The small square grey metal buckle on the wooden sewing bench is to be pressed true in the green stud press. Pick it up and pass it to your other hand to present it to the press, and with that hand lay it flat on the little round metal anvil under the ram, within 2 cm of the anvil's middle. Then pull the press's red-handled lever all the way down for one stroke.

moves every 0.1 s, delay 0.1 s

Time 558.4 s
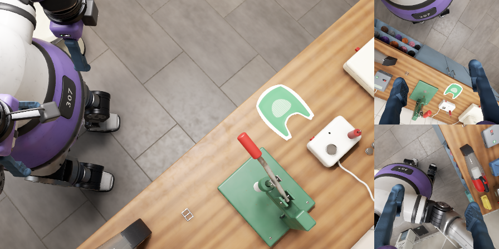C577 R432661279500600500494500400100e394645219 L452673331500600500506500600100e427639404

hold
R500502500 L500502500
R500506500e500506500 L500506500e500506500
R500512500e500512501 L500511500e500513500
R500517500e500518501 L500517500e500518500
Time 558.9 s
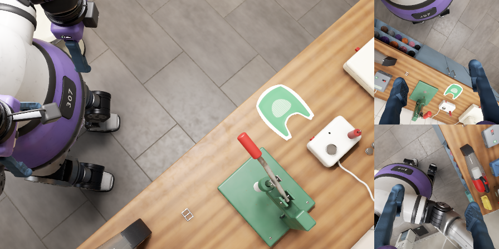C577 R432664279500600500494500400100e394646219 L452675331500600500506500600100e428640404

R500521500e500520499 L500522500e500520501
R500525500e501522497 L500526500e501521502
R500523500e501521498 L500523500e501520501
R500520500e500520500 L500520500e500520500
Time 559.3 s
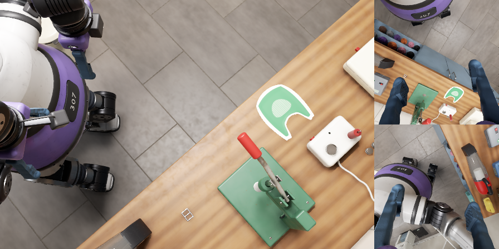C577 R432674279500600500494500400100e395655219 L452685331500600500506500600100e428649404

R500520500e500520500 L500519500e500520500
R500520500e500520500 L500519500e500520500
R500520500e500520500 L500520500e500520500
R500519500e500520501 L500519500e500520500
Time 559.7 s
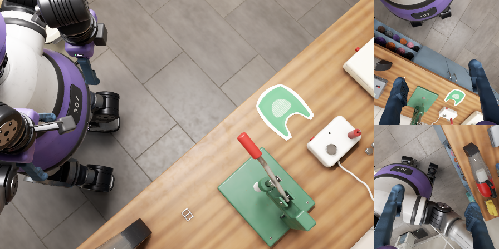C577 R432684279500600500494500400100e395666218 L452695331500600500506500600100e428660405

R500519500e500520501 L500519500e500520500
R500520500e500520500 L500520500e500520500
R500520500e500520500 L500520500e500520500
R500520500e500520500 L500520500e500520500
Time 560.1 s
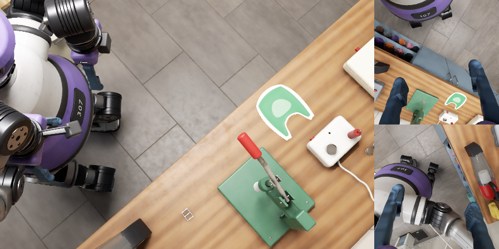C577 R432693279500600500494500400100e395675218 L452704331500600500506500600100e428669405

R500520500e500520500 L500520500e500520500
R500519500e500520500 L500520500e500520500
R500519500e500520500 L500520500e500520500
R500519500e500519501 L500519500e499520499
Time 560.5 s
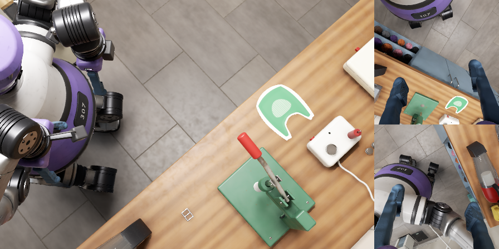C577 R432702279500600500494500400100e395684218 L452713331500600500506500600100e428678405

R500516500e499519502 L500515500e498519498
R500510500e499514503 L500509500e499515498
L500504500
hold
